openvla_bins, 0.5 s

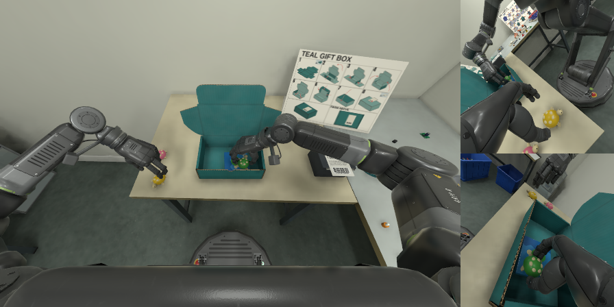R 54 32 617, 0 57 82, -98 -16 12, 45, tips 15 16 124, 24 76 126, 7 76 126, -10 42 56, -22 42 51. L -279 62 542, 0 57 82, -96 -23 17, 68, tips 15 -5 124, 24 -88 126, 6 -88 126, -10 -40 66, -21 -39 60. Base. Head 0 52. Camera 557, 0 -57 -82

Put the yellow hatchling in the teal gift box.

128 125 125 128 128 128 142 128 127 128 128 130 128 128 130 128 128 127 134 128 127 133 128 128 128 128 128 128 179 128 128 128 128 128 128 128 128 128 128 128 128 128 128 128 128 128 128 128 128
